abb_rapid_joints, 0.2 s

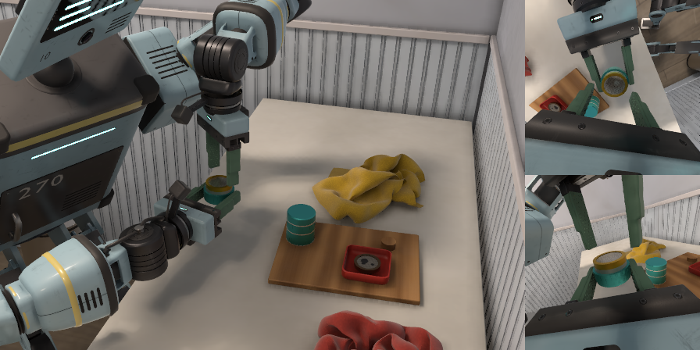R joints 106 22 -87 107 -22 19 -86, 404 155 135, -22 98 0, 98 22 1, 55. L joints -11 140 67 119 -56 81 145, 409 159 186, 0 -1 -100, -96 27 0, 64. Torso joints 298. Base. Camera 1110 -457 719, -60 62 -50, 71 70 1
T_ROB_R: MoveAbsJ [106.1,22.2,-86.6,106.6,-21.7,19.0,-85.6], vmax, fine, tool0;
T_ROB_R: g_MoveTo 54.7;
T_ROB_L: MoveAbsJ [-10.7,140.5,67.3,119.2,-55.7,81.3,144.8], vmax, fine, tool0;
T_ROB_L: g_MoveTo 64.0;
Set_torso [298.4];
Set_base [0.0,0.0,0.0];

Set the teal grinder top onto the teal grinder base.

T_ROB_R: MoveAbsJ [106.1,22.2,-86.5,106.5,-21.7,19.0,-85.6], vmax, fine, tool0;
T_ROB_R: g_MoveTo 44.3;
T_ROB_L: MoveAbsJ [-11.3,136.4,66.1,115.9,-57.4,84.7,138.7], vmax, fine, tool0;
Set_base [-0.1,0.0,0.0];
